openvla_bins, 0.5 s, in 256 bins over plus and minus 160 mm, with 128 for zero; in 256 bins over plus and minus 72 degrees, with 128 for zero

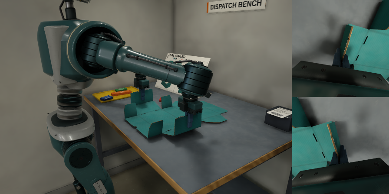R 194 123 983, 2 94 35, 50 30 -82, 2. L -22 7 1335, 5 95 31, 50 24 -83, 2. Base. Camera 519, -3 -94 -33

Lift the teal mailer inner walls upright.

108 90 151 100 134 113 1 147 112 86 156 121 143 2 128 128 128
